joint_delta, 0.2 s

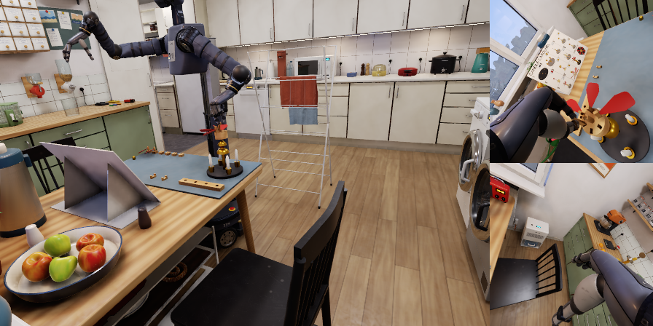R joints 85 19 -57 90 50 -103 54, 607 -59 1314, 0 0 -100, 100 1 0, 96, tips 15 -12 123, 21 106 124, 4 106 125, -13 107 122, -28 104 102. L joints -44 33 72 88 86 -76 -69, 160 671 1006, 6 9 -99, -99 16 -4, 0, tips 15 -39 125, 16 -56 125, 7 -45 63, -10 -43 56, -22 -42 51. Torso joints 866. Base. Camera 681 1790 1270, -46 -82 -35, -86 51 -7

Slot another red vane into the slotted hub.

R500501500501500500500500 L501498497500496504499501t501492498i501508498m500500500r500500500l500500500 B500500500
